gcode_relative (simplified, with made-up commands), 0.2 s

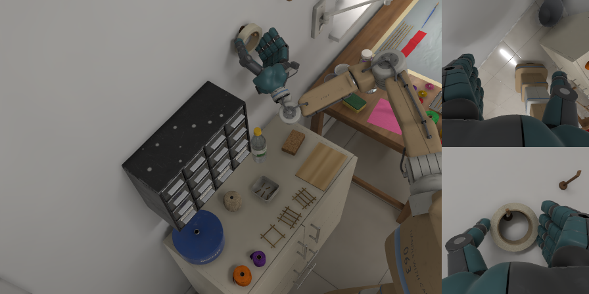R 412 -790 617, 32 -85 43, -69 -51 -51, 103, tips 0 -67 180, 43 63 184, 14 63 184, -14 63 183, -43 63 184. L 653 241 277, 0 0 -100, 0 -100 0, 156, tips 0 97 180, 43 -93 183, 14 -93 183, -14 -93 183, -43 -93 183. Camera 487 267 1653, 6 -54 -84, -99 9 -12

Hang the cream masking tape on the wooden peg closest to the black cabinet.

T1 G91 G1 X0.0 Y0.0 Z0.0 A0.0 B0.0 C0.0 S106.6
T1 M100 (thumb) 0.0 -9.8 -0.1
T1 M100 (index) 0.0 5.4 0.0
T1 M100 (middle) 0.0 5.4 0.0
T1 M100 (ring) 0.0 6.6 -0.1
T1 M100 (little) 0.0 5.4 0.0
